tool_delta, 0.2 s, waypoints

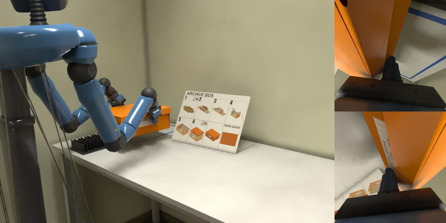R -91 481 1903, 7 77 64, -58 -49 65, 0. L -260 476 2086, 53 84 12, -65 31 70, 0. Base. Camera 617, -1 22 98, 100 5 0

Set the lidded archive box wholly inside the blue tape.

R471544530494500501501 L456512507504499500500 B500500500
